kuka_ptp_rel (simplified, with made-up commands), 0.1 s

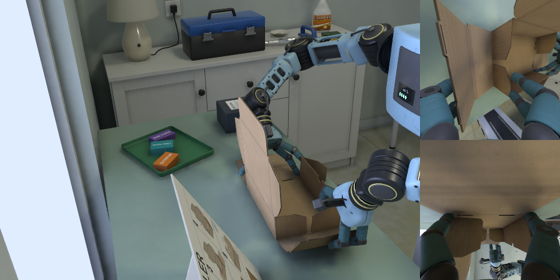R joints 56 65 -74 109 -63 50 25, 433 -121 26, 3 76 -64, -100 4 0, 112, tips 18 -68 129, 19 67 130, -19 85 119, -19 -96 111. L joints 90 71 -98 118 -71 57 -57, 426 164 71, 6 -55 -83, -11 -83 54, 72, tips 19 43 129, 19 -46 129, -19 -44 129, -19 43 129. Torso joints 612. Base. Camera 841 806 661, -22 -86 -46, -96 27 -6

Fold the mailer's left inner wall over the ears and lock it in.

L: PTP_REL {A1 1.60, A2 -2.75, A3 0.55, A4 1.06, A5 -2.55, A6 1.37, A7 5.68}
L: GRIP(69.4)
